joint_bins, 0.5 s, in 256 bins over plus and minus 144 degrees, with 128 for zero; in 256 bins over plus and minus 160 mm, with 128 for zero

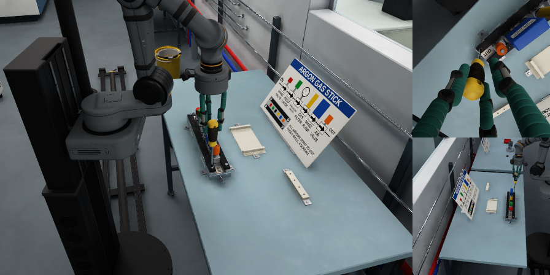R joints -12 21 -12 140 -16 60 -41, 392 8 221, 1 0 -100, -28 96 0, 38. Torso joints 787. Base. Camera 384 -911 846, -1 81 -59, 100 1 0

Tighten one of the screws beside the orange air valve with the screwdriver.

119 142 131 125 128 127 180 57 128 128 128 128
